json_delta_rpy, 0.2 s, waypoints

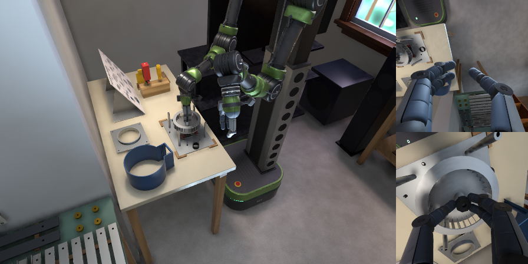R 478 0 914, 8 28 -96, 27 92 29, 20, tips 0 -19 145, 12 18 146, -12 19 146. L 483 421 1210, 0 0 -100, 23 97 0, 25, tips 0 22 146, 12 -20 147, -12 -20 147. Base. Camera 852 984 1867, -29 -64 -71, -91 40 1

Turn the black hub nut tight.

{"right": {"position": {"x": -0.2, "y": 1.2, "z": 0.6}, "rotation": {"roll": -0.4, "pitch": 0.6, "yaw": -38.5}, "grip": 0.05, "thumb": {"thumb_x": 0.0, "thumb_y": 13.4, "thumb_z": -4.7}, "index": {"index_x": 0.0, "index_y": -9.2, "index_z": -2.9}, "middle": {"middle_x": 0.0, "middle_y": -9.7, "middle_z": -3.6}}, "left": {"position": {"x": 0.3, "y": 0.1, "z": -0.1}, "rotation": {"roll": 0.1, "pitch": 0.0, "yaw": 0.0}, "thumb": {"thumb_x": 0.0, "thumb_y": 0.7, "thumb_z": -0.2}, "index": {"index_x": 0.0, "index_y": 0.1, "index_z": 0.0}, "middle": {"middle_x": 0.0, "middle_y": -0.7, "middle_z": -0.1}}}
